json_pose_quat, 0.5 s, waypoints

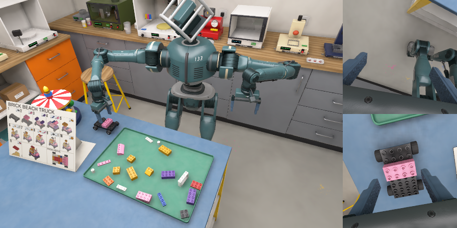R 392 -425 92, 1 0 -100, 99 -16 1, 72. L 249 328 148, 0 1 -100, 0 -100 -1, 110. Base. Camera 1190 219 906, -72 -22 -66, -25 97 -5
{"right": {"position": [0.392, -0.425, 0.092], "rotation": [0.003, 0.762, 0.647, 0.004], "gripper": 0.072}, "left": {"position": [0.249, 0.328, 0.148], "rotation": [0.003, -1.000, 0.000, -0.002], "gripper": 0.110}, "base": [0.000, 0.000, 0.000]}

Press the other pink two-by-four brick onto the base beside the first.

{"right": {"position": [0.393, -0.425, 0.091]}, "base": [0.006, 0.013, 0.018]}
